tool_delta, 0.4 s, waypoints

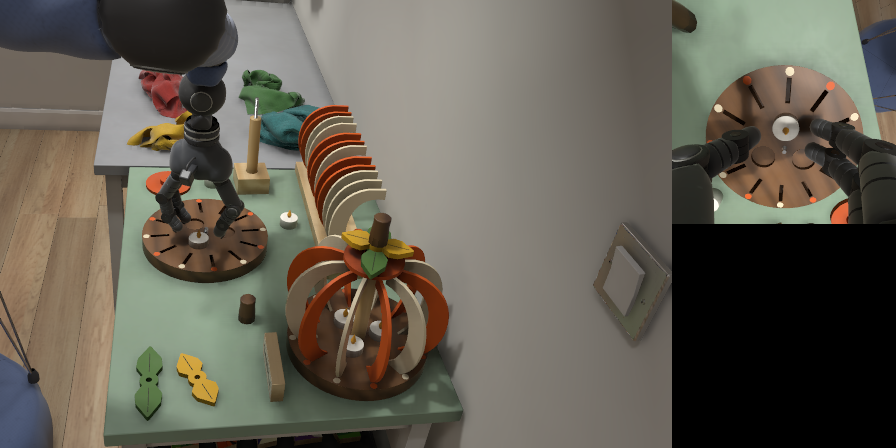R -154 755 1049, 1 100 1, -97 0 24, 54, tips 0 -38 177, 15 39 178, -15 36 178. Base. Camera 830, 8 57 82, 99 -13 0

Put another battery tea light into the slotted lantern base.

R500500492500500500498t500500500i500498500m500500500 B500500500
